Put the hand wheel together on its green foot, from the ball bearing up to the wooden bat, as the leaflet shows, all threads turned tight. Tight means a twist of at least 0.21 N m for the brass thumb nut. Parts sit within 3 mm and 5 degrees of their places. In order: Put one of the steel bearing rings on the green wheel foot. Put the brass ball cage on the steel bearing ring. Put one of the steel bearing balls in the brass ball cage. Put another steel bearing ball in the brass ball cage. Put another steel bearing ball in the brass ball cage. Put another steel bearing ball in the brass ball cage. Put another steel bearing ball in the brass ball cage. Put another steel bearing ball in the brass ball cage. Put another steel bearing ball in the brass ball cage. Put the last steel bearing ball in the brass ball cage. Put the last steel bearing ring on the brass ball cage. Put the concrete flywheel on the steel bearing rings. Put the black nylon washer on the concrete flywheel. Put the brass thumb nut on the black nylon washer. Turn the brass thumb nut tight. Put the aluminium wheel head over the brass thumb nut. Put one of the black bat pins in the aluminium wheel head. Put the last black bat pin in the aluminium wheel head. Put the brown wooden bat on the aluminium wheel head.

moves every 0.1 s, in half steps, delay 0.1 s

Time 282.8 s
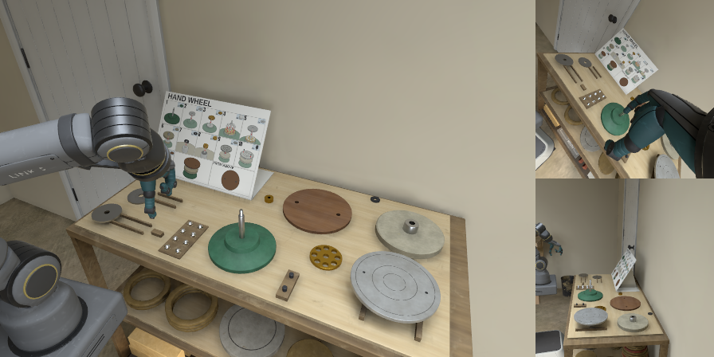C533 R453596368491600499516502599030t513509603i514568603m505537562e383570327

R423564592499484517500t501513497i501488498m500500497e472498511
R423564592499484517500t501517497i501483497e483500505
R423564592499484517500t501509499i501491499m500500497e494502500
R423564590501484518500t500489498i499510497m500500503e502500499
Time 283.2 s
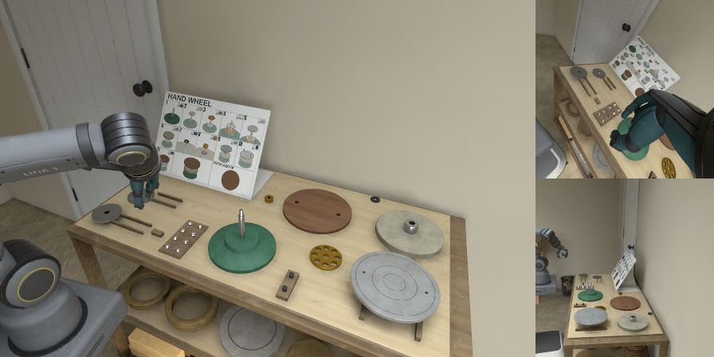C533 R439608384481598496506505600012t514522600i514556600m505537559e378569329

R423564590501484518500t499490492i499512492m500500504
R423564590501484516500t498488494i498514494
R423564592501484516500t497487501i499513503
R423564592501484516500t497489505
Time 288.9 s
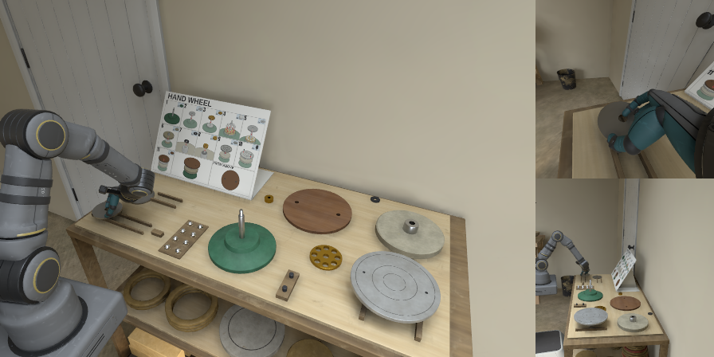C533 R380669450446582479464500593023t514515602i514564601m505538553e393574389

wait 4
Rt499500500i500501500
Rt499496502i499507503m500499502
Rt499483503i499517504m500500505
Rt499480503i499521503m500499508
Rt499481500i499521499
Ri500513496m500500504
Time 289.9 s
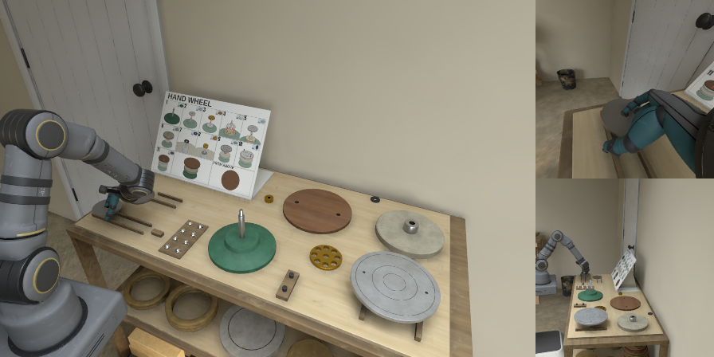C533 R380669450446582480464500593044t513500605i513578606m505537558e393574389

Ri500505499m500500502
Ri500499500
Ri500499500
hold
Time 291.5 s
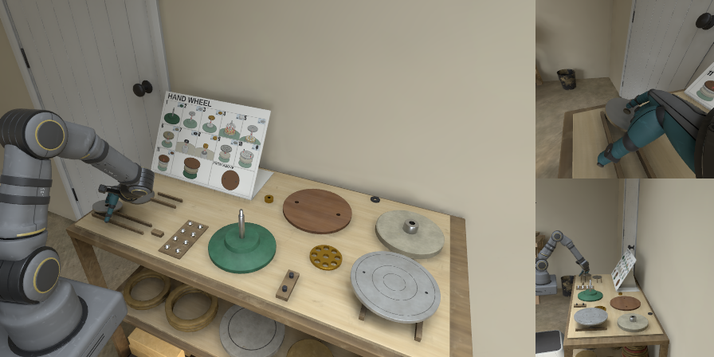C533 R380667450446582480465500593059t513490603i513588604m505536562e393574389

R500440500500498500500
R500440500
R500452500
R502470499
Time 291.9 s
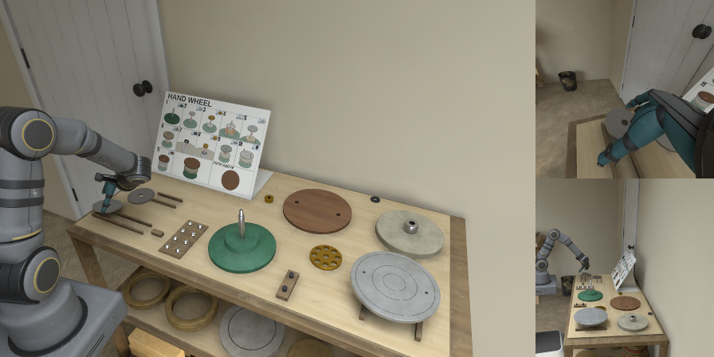C533 R380658450446582479464500593059t513490603i513588604m505536562e392571383

R502486499500500500500
hold
R501500502
hold
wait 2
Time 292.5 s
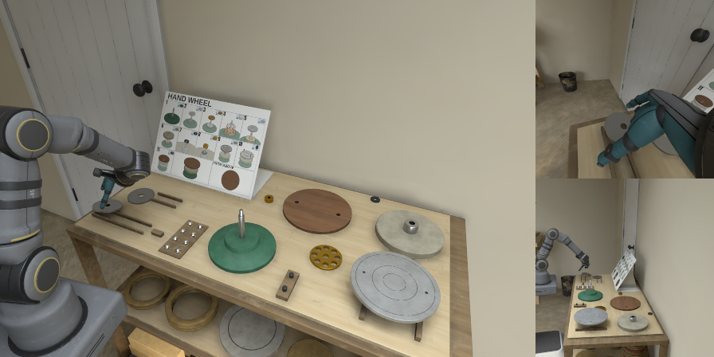C533 R380655450446582479464500593059t513490603i513588604m505536562e391569381

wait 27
R499500504498494501500t500505501i500496501
R499500511495488504500t500508499i500490497
R497500518492478507500t500508498
R494500523490470507500t500506496i500494496
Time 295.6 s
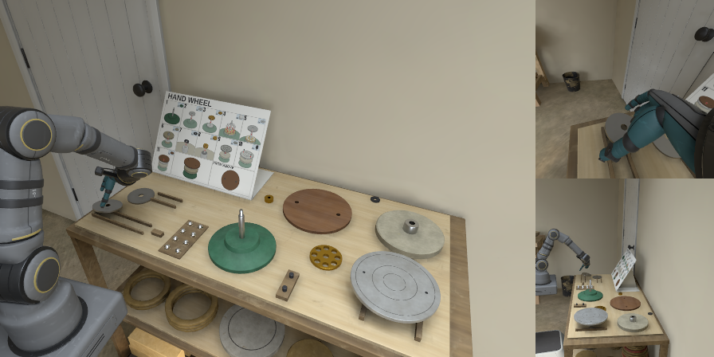C533 R379655451446581476460501592049t513497604i513580603m505536562e391570383

R493502525488466510500t500504500i500498501
R492502528486464510500t500508500i500493500m500500498
R492502528486462510500t501501498i500500499m500501500
R492502528486462510500t499499497m500500501
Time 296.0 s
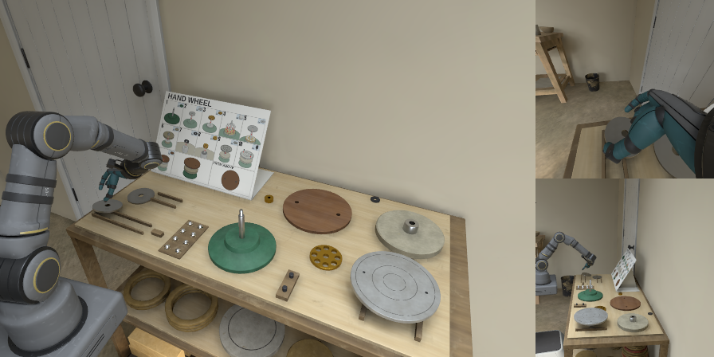C533 R378655455449575459442505581038t513504602i513574602m505536561e393576393

R492504523486466510500m500500501
R494504521488472510500t500498499
R494502516492478507500t500499500
R495500512493484506500
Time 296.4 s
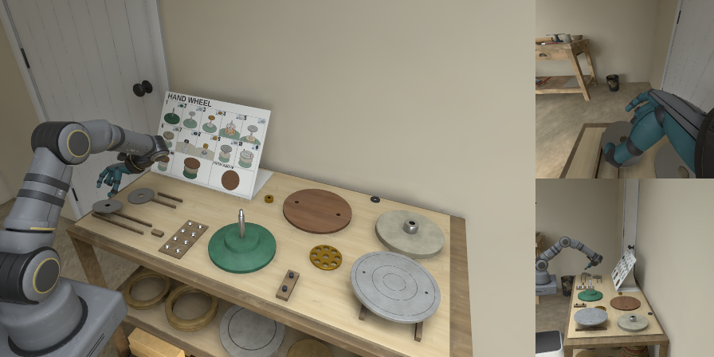C533 R377656458455569443426507567042t513502600i513577600m505537562e395586403

R498500507497490503500
hold
hold
hold
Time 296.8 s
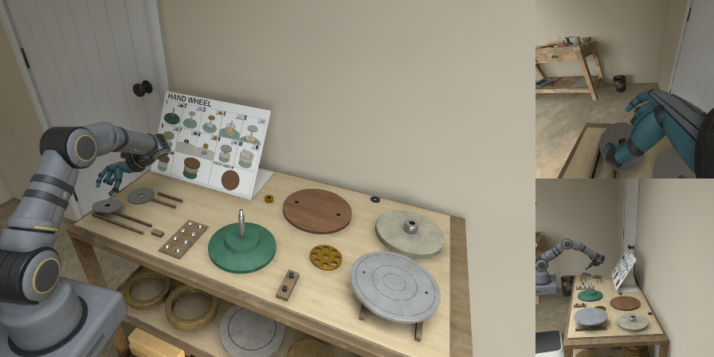C533 R376656460457567439422507562043t513501600i513577600m505537562e395591407

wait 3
R500516500501500502500t500497504i500502505
R501536502t502496505
R501556502t501497504i500504504
R501562502501500502500t500498501i500502501
R500554500e499528517
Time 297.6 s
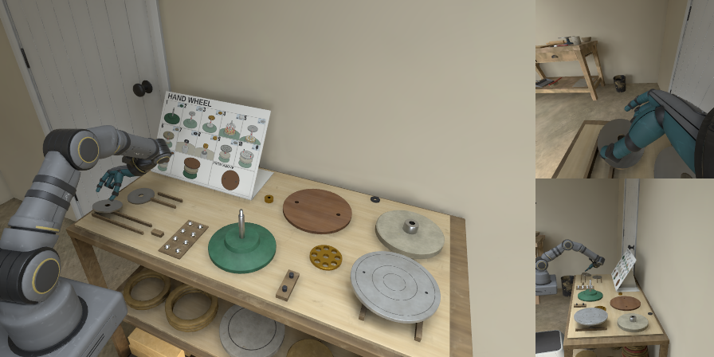C533 R376661460457567439422506562049t514497604i513581605m505537562e396593409

R502540499
R502524499
hold
hold
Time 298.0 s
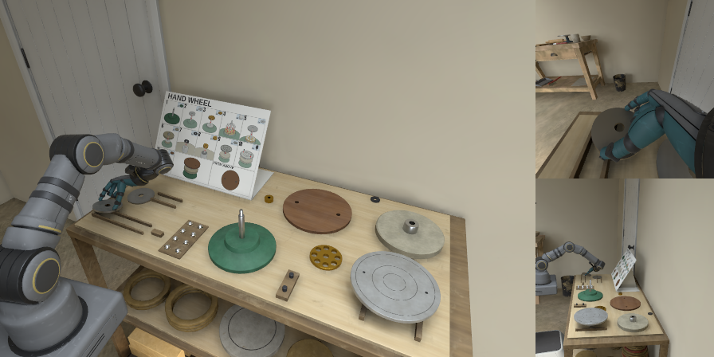C533 R376669460456566439422505562050t514496604i513582605m505537562e396598411

hold
Rt498502499i499498498
Rt498506496i499492491
Rt498511489i499489487
Rt499512496i500492500
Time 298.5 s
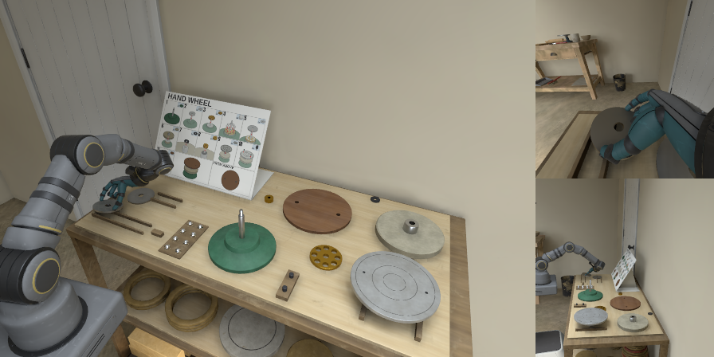C533 R376669460456566439422505562048t514498602i512580600m505537562e396598411

Rt500512503i502488508m500500497
Rt500511506i502478509
Ri502478504
Rt500513499i501480498m500500497
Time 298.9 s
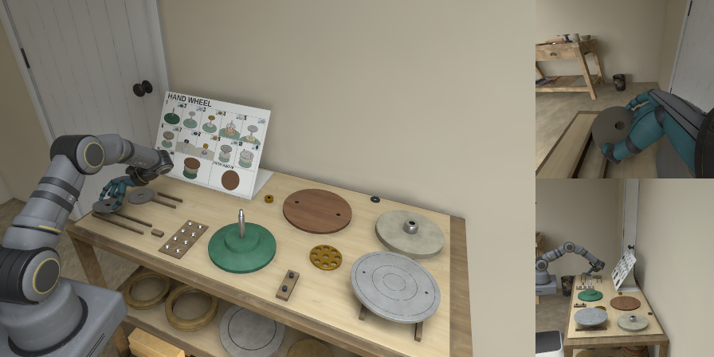C533 R376669460456566440422505562046t514500603i513581604m505537560e396598411

Rt500515498
Rt499517498i500484498m500500497
hold
Rt498513498m500500497
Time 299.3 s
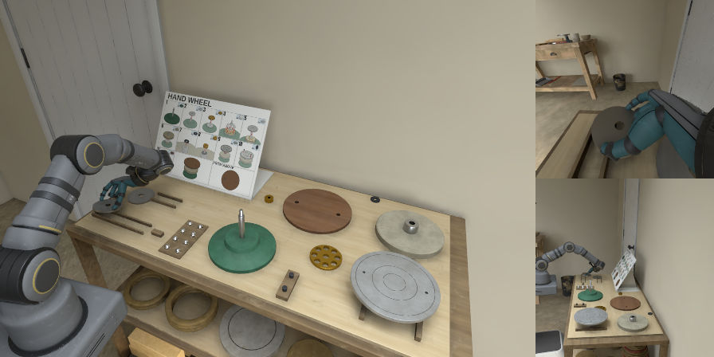C533 R377669460456566439422506562045t515501603i512582602m505537557e396598411

hold
hold
R500484500t497512498m500501498
R503468497500502500500
R526452488500512500500
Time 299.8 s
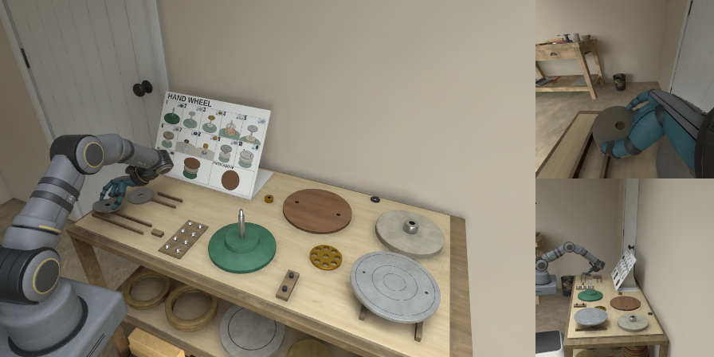C533 R376668460456566439422506562045t514503604i512583602m505537553e396598411

R556448477501522498500
R586448466503534495500
R602452459502542493500
R611456454502546493500
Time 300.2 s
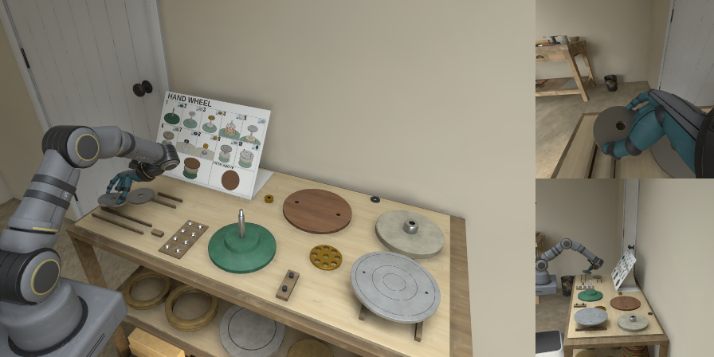C533 R386660456449568447432506573045t513503604i512583602m505538553e398589405

R615458451502546493500
R615458451502546493500e515458445
R615458451502546493500
R613458452502546493500
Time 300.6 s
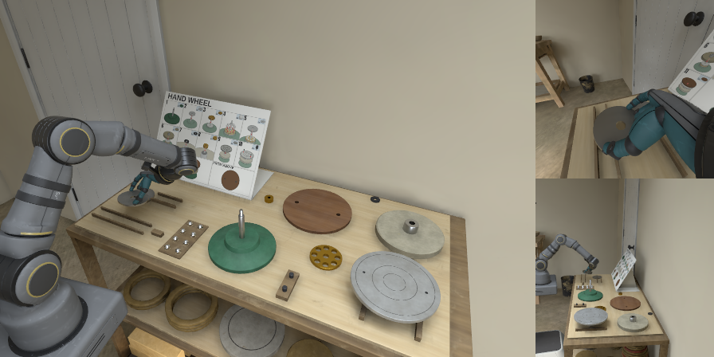C533 R406653448440571464456508589045t513503604i512583602m505538553e402580394

R613458452502546493500
R613458452502546491500
R613458452502546491500t501510498
R613458452502546491500
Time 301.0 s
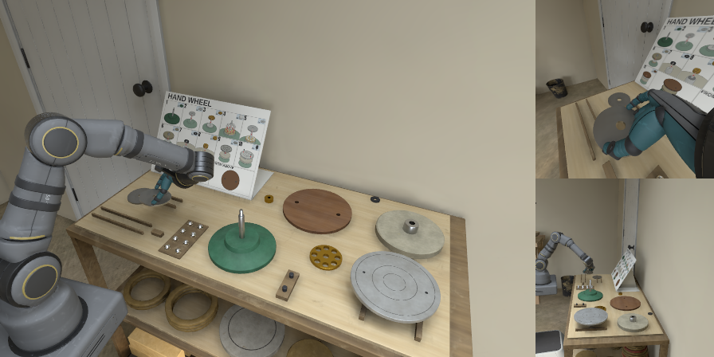C533 R425646440435574484484508598045t513503604i512583602m505538553e404574385

R611460452502548493500
R611462452502548493500
R611464452502548493500
R612470450502546491500
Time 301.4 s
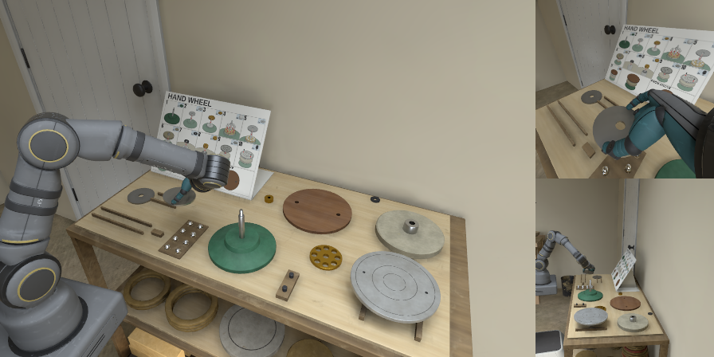C533 R445639432437577503513506599045t514503604i512583602m505538553e406572379

R612474450502546491500
R612482448502546493500e520506496
R610488448504546493500
R602496451502544493500
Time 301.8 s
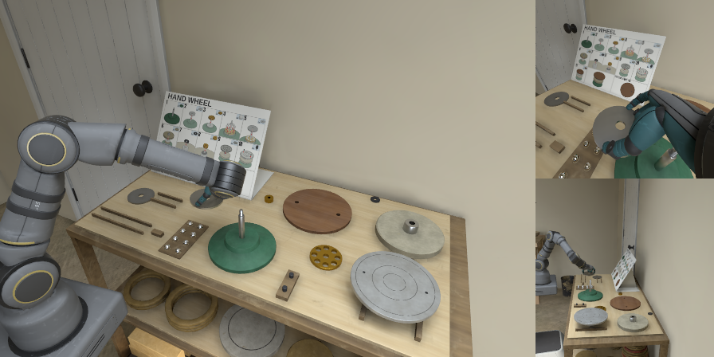C533 R465635423444580521540504591045t514503604i512583602m505538553e410572376

R591500456502540493500t498510498i502479501
R573502464500532494500
R553500474501522496500
R529500487501512498500
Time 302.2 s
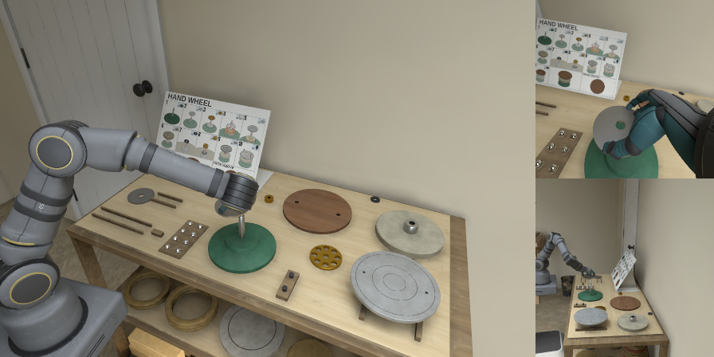C533 R481635416453581534560501580045t513503604i513583602m505538553e414574376

hold
hold
R500498500
Rt501510498i501479500
hold
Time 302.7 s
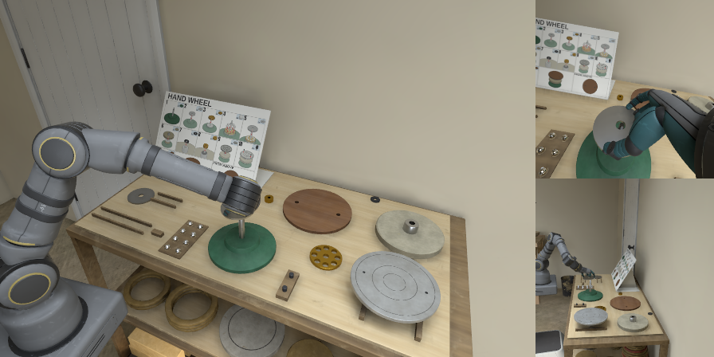C533 R483635415455582536563500578045t513503604i513584602m505538553e415574376

hold
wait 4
R498500501
hold
hold
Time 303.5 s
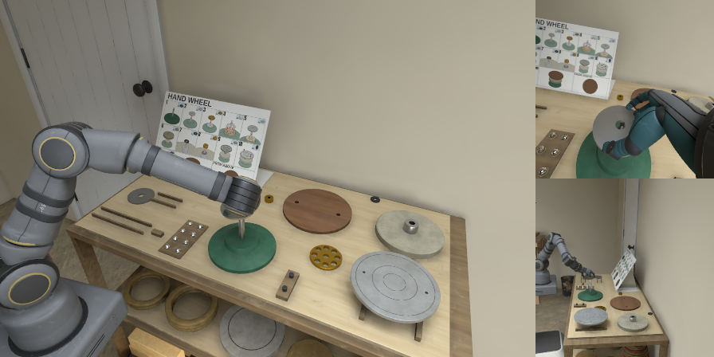C533 R483635415455582536563500578045t514503604i513583602m505538553e415574376

hold
R501498502
R504500505498500499500
R505502509
R505504511
R507504510498500499500
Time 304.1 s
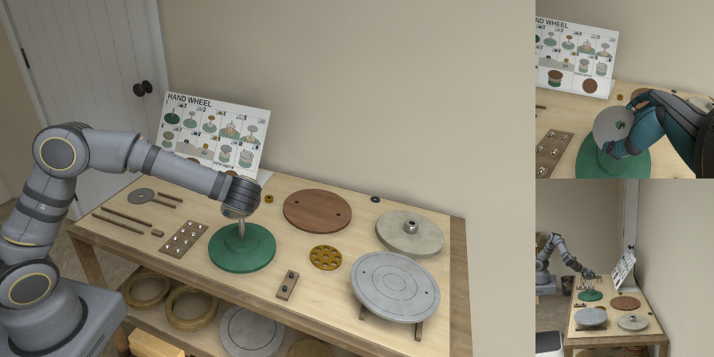C533 R484635416455582536563501578045t514503604i513583602m505538553e415575376

R507506510
R507506508
R504508507498502501500
R503510503
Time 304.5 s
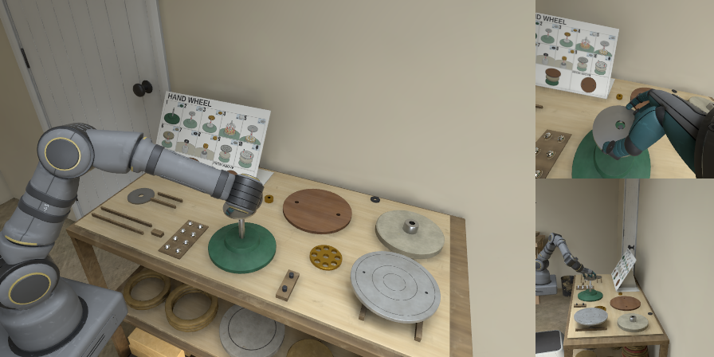C533 R485637417456583535563501578045t514503604i513583602m505538553e416576377

R501512502
R500512500
R500512500
R500512500
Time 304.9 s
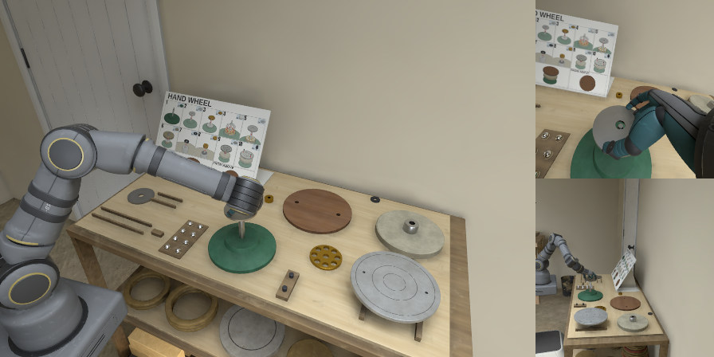C533 R485639418456583534564502577045t514503604i513583602m505538553e417576378

R500512500t501510498i500479500
R500510500
R500510500
R500510500
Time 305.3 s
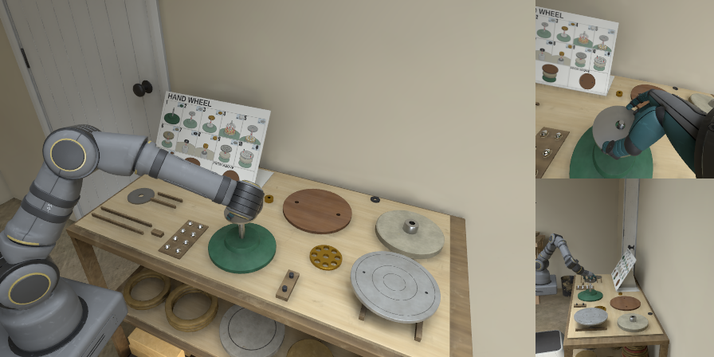C533 R485641418456583534564502577045t515503604i512583602m505538553e418577378

R500512500
R500512500
R500512500
R500512500
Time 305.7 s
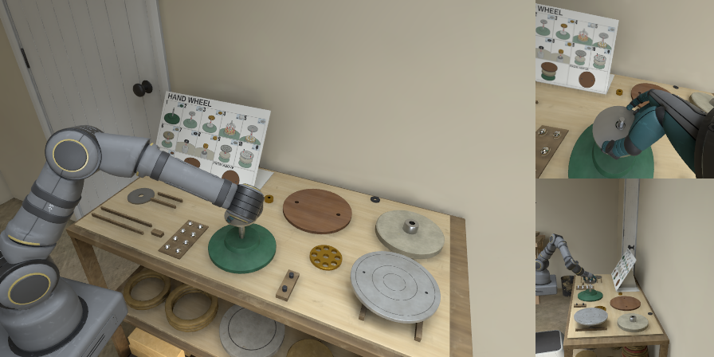C533 R485643418456583534564502577045t515503604i511583602m505538553e418577378

R500510500
R500510500t498510498i502478501
hold
hold
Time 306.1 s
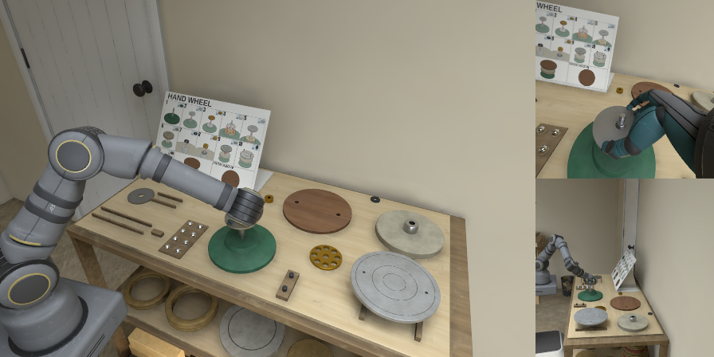C533 R485646418456583534564502577045t515503604i511583602m505538553e419578379

hold
R500514500
R500530500
R500546500
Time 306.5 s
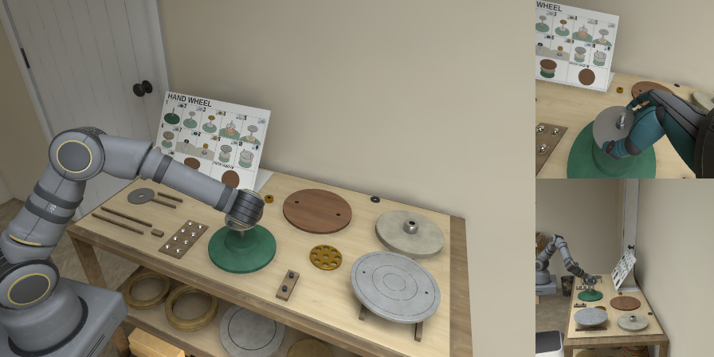C533 R485646417456583534564502577045t514503604i512583602m505538553e419578379

R500554500
R498554501
R500552500
R500540500e513518515
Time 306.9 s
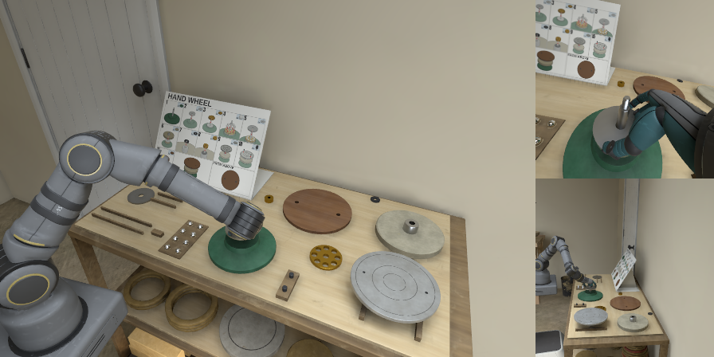C533 R485656417456583534564502577045t514503604i512583602m505538553e422581381

R500528500
R498514501
hold
R500502500
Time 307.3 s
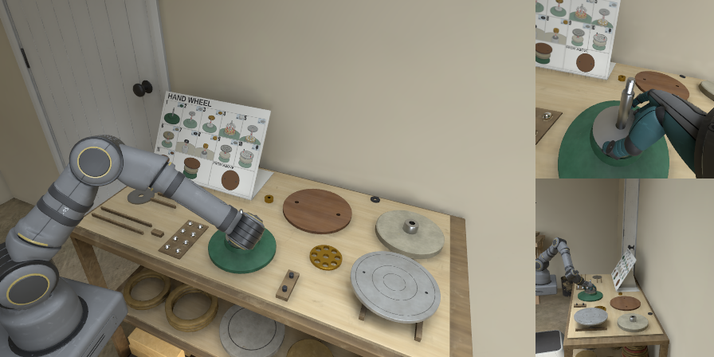C533 R485661417456583535564502577045t514503604i512583602m505538553e424583382

hold
hold
R500498500500500500500
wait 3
R501500502t500507499i502481501
Rt499503500i500492501
Rt500500501i500501500
Rt500499501i499502502
R500498500
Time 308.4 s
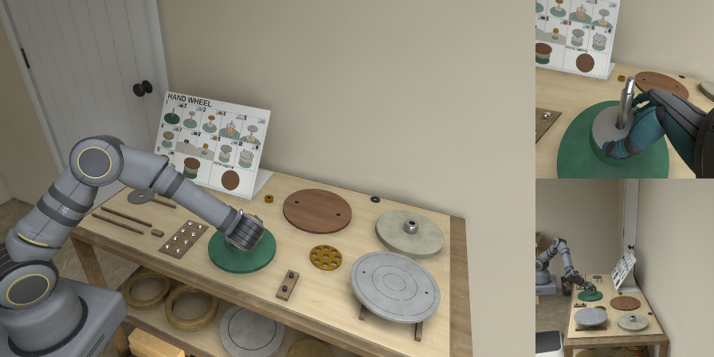C533 R485661418456583535564501577046t514502604i513583602m505538553e424583382

R500482500t501499500
R498460501498500501500t501499500i500501500
R499426502t499499500m500500501
R499402502t498497500i500499500m500499504
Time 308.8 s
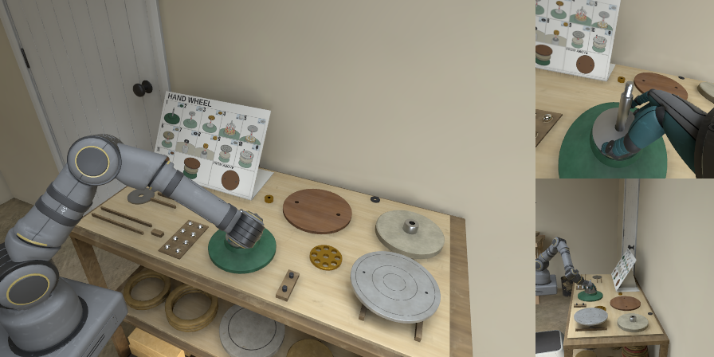C533 R485659417456583535564501577047t515501604i512585604m505538553e423582382

R501396502t498497500i500498501m500500505
R500406500t499497500i500497501m500500505
R500438500t499498500m500500505
R501468502t500498500m500499504
